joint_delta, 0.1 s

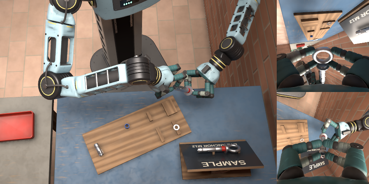R joints 49 34 -44 121 -105 87 156, 419 -20 237, 11 56 -82, -6 83 55, 0, tips 19 -8 106, 19 7 106, -19 12 109, -19 -13 109. L joints 30 53 -54 113 96 -33 -153, 451 39 135, 27 -86 -44, 96 18 24, 33, tips 19 25 110, 19 -24 110, -19 -21 110, -19 21 109. Torso joints 701. Base. Camera 708 -297 1228, -30 15 -94, 44 90 0

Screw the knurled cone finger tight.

R499500499500499498501501t500500500i500500500m500494496r500506496 L500501501501501501501485t500489496i502519488m502513493r502485488 B500500500
